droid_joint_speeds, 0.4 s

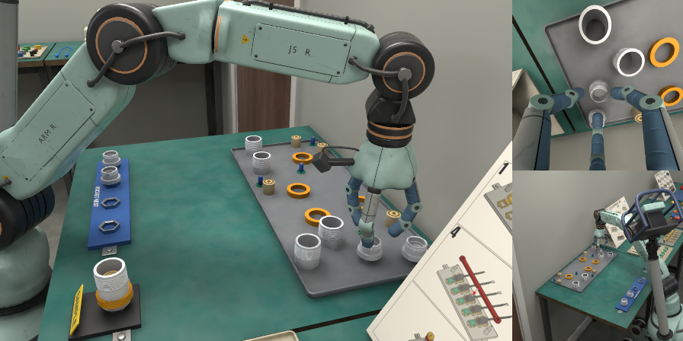R joints 25 25 61 6 81 -70, 553 -223 66, 1 1 -100, 70 71 1, 45, tips 0 -31 147, 27 15 146, -26 15 147. Torso joints 23. Base. Camera 237 -691 444, 23 86 -46, 97 -26 0

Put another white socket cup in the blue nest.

[-0.02, 0.00, 0.07, 0.00, -0.07, 0.01, 0.68, 0.000, 0.000, 0.000, 0.000, 0.000, 0.000, 0.000, 0.000, 0.000, 0.000, 0.000, 0.000, 0.000]
